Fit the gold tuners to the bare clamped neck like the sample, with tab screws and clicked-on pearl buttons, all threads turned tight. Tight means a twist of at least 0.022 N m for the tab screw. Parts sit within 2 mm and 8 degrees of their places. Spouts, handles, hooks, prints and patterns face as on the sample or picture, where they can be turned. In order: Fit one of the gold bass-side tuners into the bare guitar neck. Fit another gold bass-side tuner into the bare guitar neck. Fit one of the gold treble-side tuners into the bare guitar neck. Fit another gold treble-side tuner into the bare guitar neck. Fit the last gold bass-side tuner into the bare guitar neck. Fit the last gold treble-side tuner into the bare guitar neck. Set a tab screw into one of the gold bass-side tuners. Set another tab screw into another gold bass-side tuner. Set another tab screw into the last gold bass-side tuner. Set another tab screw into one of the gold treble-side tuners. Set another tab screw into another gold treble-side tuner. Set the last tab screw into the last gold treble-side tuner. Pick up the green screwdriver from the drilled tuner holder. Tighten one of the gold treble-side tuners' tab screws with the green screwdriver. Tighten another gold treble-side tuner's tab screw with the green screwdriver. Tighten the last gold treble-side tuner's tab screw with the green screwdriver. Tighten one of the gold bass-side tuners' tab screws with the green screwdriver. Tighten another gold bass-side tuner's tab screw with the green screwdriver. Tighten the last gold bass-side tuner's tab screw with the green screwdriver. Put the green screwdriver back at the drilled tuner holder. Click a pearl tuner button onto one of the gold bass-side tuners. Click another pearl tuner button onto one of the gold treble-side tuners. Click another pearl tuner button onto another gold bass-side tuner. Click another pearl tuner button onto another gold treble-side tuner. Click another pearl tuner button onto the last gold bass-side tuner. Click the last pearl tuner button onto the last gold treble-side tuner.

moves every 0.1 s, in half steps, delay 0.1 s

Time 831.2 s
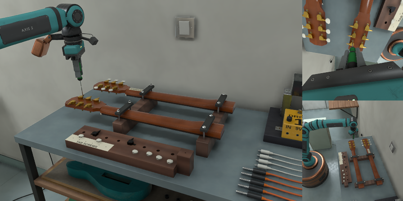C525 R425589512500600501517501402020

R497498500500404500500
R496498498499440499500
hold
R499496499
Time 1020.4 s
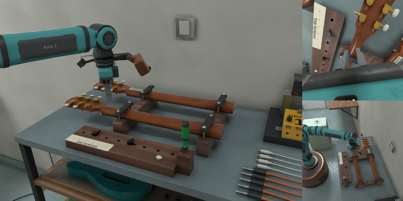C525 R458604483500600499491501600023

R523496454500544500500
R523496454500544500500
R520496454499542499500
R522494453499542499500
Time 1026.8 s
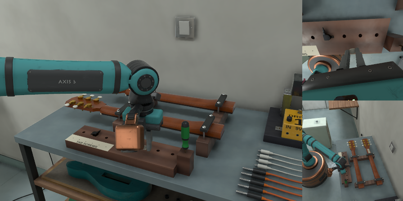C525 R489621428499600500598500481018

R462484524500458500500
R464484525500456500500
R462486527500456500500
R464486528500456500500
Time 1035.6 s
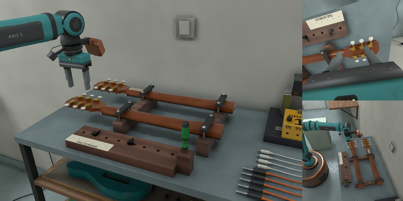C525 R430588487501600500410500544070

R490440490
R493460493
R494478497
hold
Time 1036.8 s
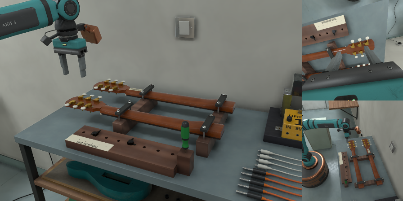C525 R429579485500600500410500544070

hold
hold
hold
hold
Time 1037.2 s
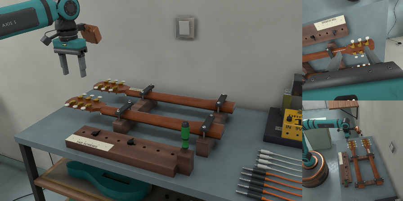C525 R429579485500600500410500544070

hold
hold
hold
hold
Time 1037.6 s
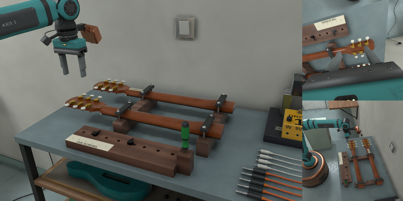C525 R429579485500600500410500544070

done
